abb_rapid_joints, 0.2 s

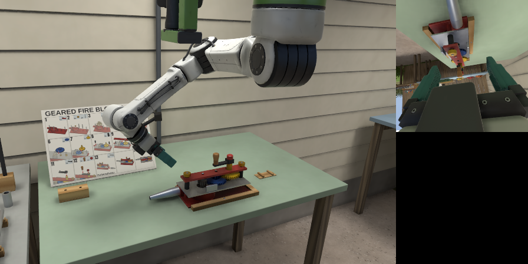R joints 9 89 -123 109 86 -103 12, 732 108 170, 1 -71 -71, 100 2 0, 94. Torso joints 563. Base. Camera -184 451 609, 84 -43 -33, -44 -90 4
MoveAbsJ [8.5,88.5,-123.3,109.0,86.1,-103.3,12.0], vmax, fine, tool0;
g_MoveTo 94.0;
Set_torso [563.5];
Set_base [0.0,0.0,0.0];

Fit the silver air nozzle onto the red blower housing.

Stop;
